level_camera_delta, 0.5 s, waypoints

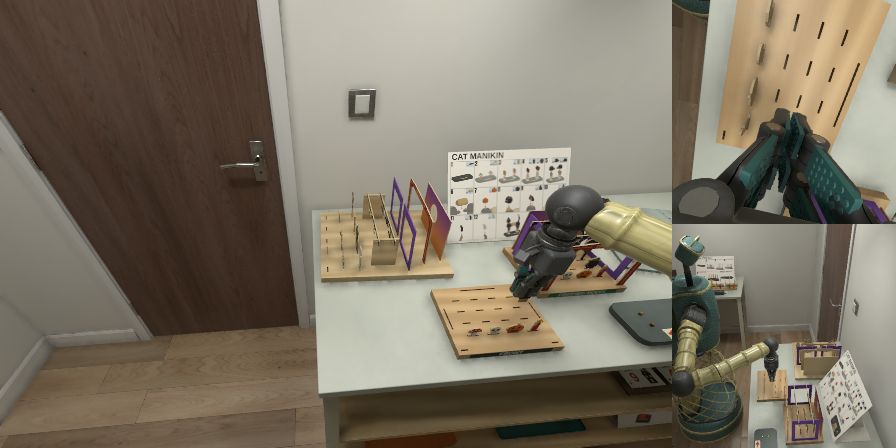R 442 551 460, -1 100 0, -6 0 100, 2. Base. Camera 674, 0 61 79, 100 0 0

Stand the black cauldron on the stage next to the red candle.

R518540487499497499498 B500500500
